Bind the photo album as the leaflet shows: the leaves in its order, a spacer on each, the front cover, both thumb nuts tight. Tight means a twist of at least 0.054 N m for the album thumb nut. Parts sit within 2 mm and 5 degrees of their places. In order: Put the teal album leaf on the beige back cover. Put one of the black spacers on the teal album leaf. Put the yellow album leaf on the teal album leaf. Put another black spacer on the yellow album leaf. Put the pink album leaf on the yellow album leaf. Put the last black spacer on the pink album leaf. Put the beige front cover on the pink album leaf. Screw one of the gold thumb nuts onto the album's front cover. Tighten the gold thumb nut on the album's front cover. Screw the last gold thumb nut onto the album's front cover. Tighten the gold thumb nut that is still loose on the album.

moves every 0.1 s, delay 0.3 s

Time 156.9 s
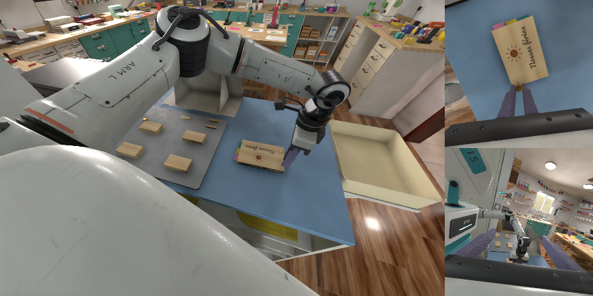C550 R594507274419507558556485581128e621559194 L555609324500600500544500590017e483522328 E534550

L500504500
L500504500
L500504500
hold
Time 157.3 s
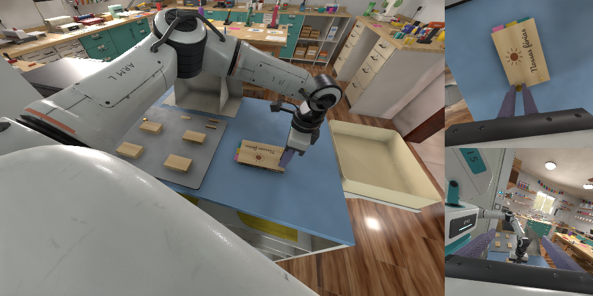C550 R594507274418507558556485581128e621559194 L554612325500600500544500590017e482523329 E534550

L500501500
hold
hold
L500501500500524500500
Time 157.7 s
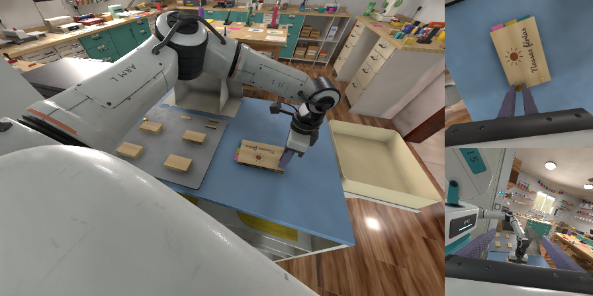C550 R594507274418507558556485581128e621559195 L554613325500600500544500590017e482524329 E534550

L500501500500549500500
L499501500500557500500
L499501500500558500500
L499501500500558500500
L499501501500558500500
